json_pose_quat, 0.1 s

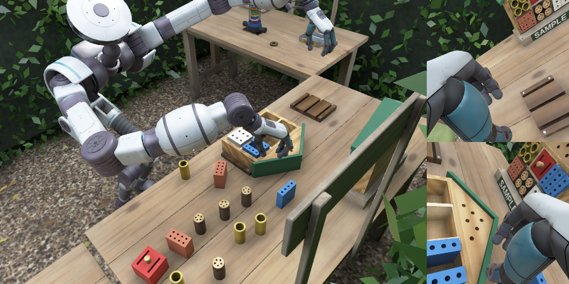R 957 -94 123, 0 2 -100, 84 55 1, 35, tips 21 30 153, 30 86 155, 5 85 155. L 940 471 244, 0 0 -100, -95 30 0, 51, tips 21 -23 153, 30 -94 155, 6 -93 154. Camera 1230 -882 940, -40 62 -68, 87 49 -7
{"right": {"position": [0.957, -0.094, 0.123], "rotation": [0.005, -0.474, -0.880, -0.008], "gripper": 0.035, "thumb": [0.021, 0.030, 0.153], "index": [0.030, 0.086, 0.155], "middle": [0.005, 0.085, 0.155]}, "left": {"position": [0.940, 0.471, 0.244], "rotation": [0.002, -0.591, 0.807, -0.001], "gripper": 0.051, "thumb": [0.021, -0.023, 0.153], "index": [0.030, -0.094, 0.155], "middle": [0.006, -0.093, 0.154]}}

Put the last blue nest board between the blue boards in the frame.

{"right": {"position": [0.975, -0.109, 0.123], "rotation": [-0.001, -0.547, -0.837, -0.008], "middle": [0.005, 0.086, 0.155]}, "left": {"thumb": [0.021, -0.022, 0.153], "middle": [0.006, -0.094, 0.154]}}
